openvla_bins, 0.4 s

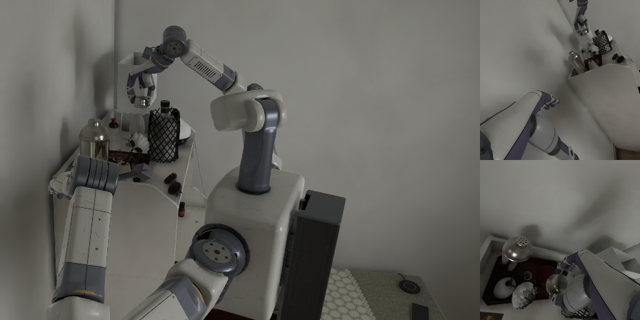R -308 -185 1490, -10 92 37, -88 -26 40, 34, tips 14 22 124, 24 70 125, 6 72 125, -10 43 56, -22 42 51. L -327 107 991, -23 75 63, 49 64 -59, 96, tips 15 12 123, 21 -106 124, 4 -106 125, -13 -107 122, -28 -104 102. Base. Camera 1039, 11 -92 -37

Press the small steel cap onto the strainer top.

87 139 96 129 121 125 51 129 129 128 128 128 128 128 128 128 128 128 128 128 128 128 128 128 128 128 128 128 255 128 128 128 128 128 128 128 128 128 128 128 128 128 128 128 128 128 128
